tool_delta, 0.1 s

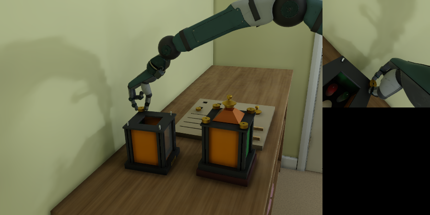R -96 397 971, 0 100 0, -94 0 35, 8, tips 12 30 125, 19 62 126, 7 44 70. Base. Camera 1353, -2 38 92, 100 6 0

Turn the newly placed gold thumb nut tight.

R500499500500500500492t507508497i498493497m500500499 B500500500
